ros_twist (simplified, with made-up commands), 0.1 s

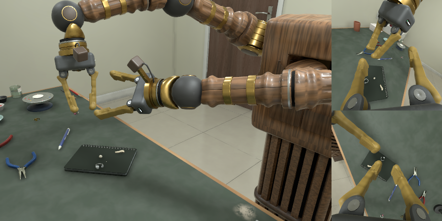R 633 -322 193, 8 29 -96, 89 -46 -6, 26. L 578 -291 217, 43 -89 -17, -66 -43 61, 100. Camera 870 268 445, -59 -70 -40, -76 65 0

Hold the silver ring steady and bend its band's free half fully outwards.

right_twist: {linear: {x: 0.004, y: 0.005, z: -0.067}, angular: {x: 0.00, y: 0.00, z: 0.00}}
right_gripper: {position: 0.026}
left_twist: {linear: {x: 0.003, y: 0.004, z: -0.066}, angular: {x: -0.01, y: -0.02, z: -0.01}}
left_gripper: {position: 0.100}
